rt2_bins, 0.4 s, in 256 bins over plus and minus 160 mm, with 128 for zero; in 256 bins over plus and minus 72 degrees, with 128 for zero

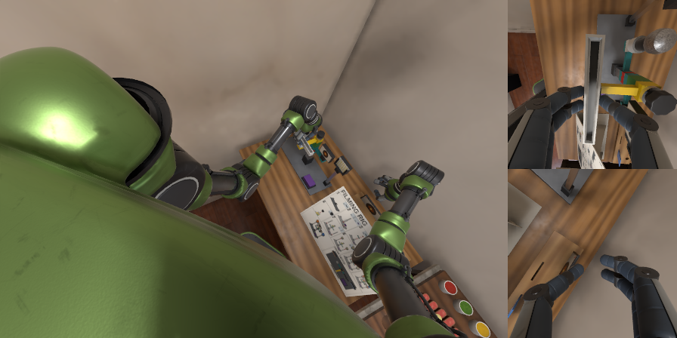R 654 -255 229, 42 16 -89, 88 18 44, 24, tips 0 -21 145, 12 20 147, -12 20 146. L 631 142 299, -3 1 -100, 83 -56 -3, 19, tips 0 17 145, 12 -19 146, -12 -18 147. Base. Camera 85 36 1029, 35 25 -90, 58 -81 0

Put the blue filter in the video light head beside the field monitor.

0 112 111 119 128 131 118 207 128 128 128 128 128 128 128 128 128 128 129 143 128 128 128 184 128 134 128 128 124 128 128 123 128 128 128 128
